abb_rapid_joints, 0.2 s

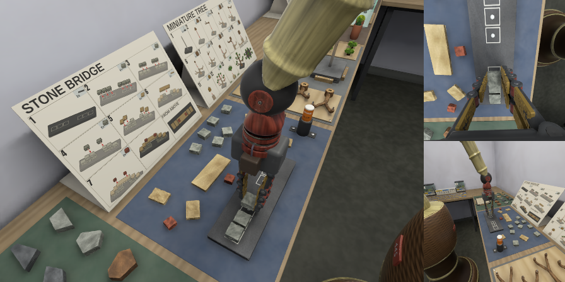R joints -6 15 40 102 1 22 -84, 500 53 62, 1 0 -100, -100 0 -1, 29. Torso joints 265. Base. Camera 397 365 545, 39 -60 -70, -86 -51 -4
MoveAbsJ [-6.3,14.8,39.9,102.2,0.5,22.1,-84.5], vmax, fine, tool0;
g_MoveTo 29.0;
Set_torso [265.0];
Set_base [0.0,0.0,0.0];

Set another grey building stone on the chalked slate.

MoveAbsJ [-6.3,16.2,40.5,101.4,0.6,20.9,-84.5], vmax, fine, tool0;
g_MoveTo 23.2;
Set_base [0.1,-0.1,0.0];
